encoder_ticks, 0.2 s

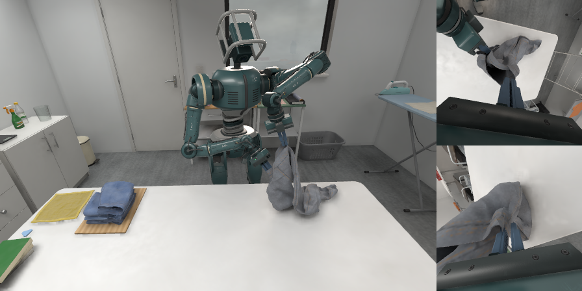R joints 20 20 -67 115 -5 -65 -40, 384 48 161, 62 41 -67, -63 -25 -74, 9. L joints 118 10 -118 100 104 -82 57, 432 66 353, 13 32 -94, 38 86 34, 2. Torso joints 493. Base. Camera 1175 -458 803, -85 25 -46, 30 95 -4
2271,2276,1283,3356,1996,1305,1597,9,3389,2165,710,3188,3231,1111,2696,2,493,0,0,2048

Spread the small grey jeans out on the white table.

2273,2276,1283,3357,1998,1304,1596,7,3390,2165,711,3188,3232,1110,2697,0,493,0,0,2048
